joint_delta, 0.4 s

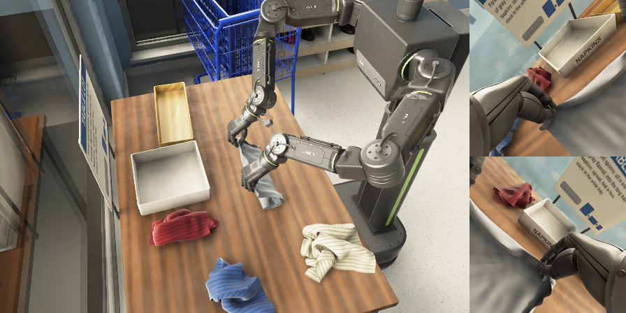R joints 93 15 -126 90 45 -51 100, 572 -30 910, 1 1 -100, 100 5 1, 0, tips 13 31 105, 18 44 105, 4 43 105, -11 39 102, -23 40 92. L joints 76 43 -101 97 38 -54 73, 578 165 914, 1 0 -100, -100 5 -1, 0, tips 13 -31 105, 18 -43 106, 3 -43 106, -10 -38 102, -23 -40 92. Torso joints 796. Base. Camera 789 919 1906, -14 -66 -74, -97 24 -3

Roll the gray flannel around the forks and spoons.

R459500527456489504466499t500502499i500498500m500498499r500501500l500500500 L485481498458494524495500t500498499i500501500m500500499r500499500l500499500 T498 B500500500
